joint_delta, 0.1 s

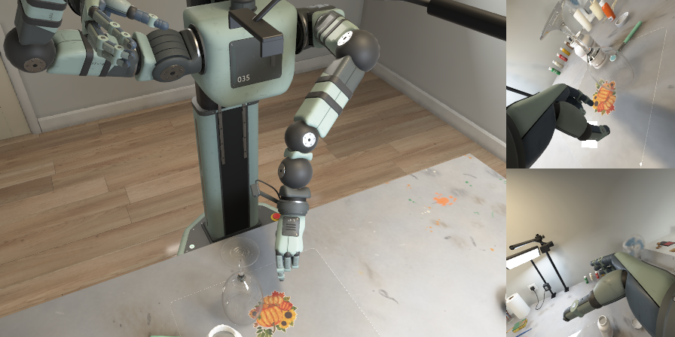R joints 150 75 95 107 76 -1 12, 466 -327 572, 63 69 -35, 76 -65 8, 81, tips 13 -10 103, 18 89 104, 3 90 105, -11 90 102. L joints 105 -12 50 76 31 12 -28, 546 -139 64, 6 -4 -100, -85 52 -7, 29, tips 13 -11 105, 13 -68 106, 5 -36 62, -9 -34 55. Torso joints 684. Camera 1045 -434 804, -70 32 -63, 42 91 -1

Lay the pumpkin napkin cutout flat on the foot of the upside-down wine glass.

L500500500500500500500495t500497500i500504500m500500500r500500500
